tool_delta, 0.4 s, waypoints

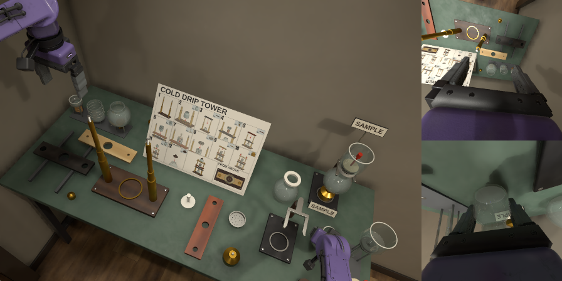R 498 993 366, 34 82 46, -81 0 59, 71. L -310 566 575, 0 100 0, -93 0 37, 94. Base. Camera 1729, 8 79 60, 99 -11 0

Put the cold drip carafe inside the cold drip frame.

R487500481500500500489 L500500500
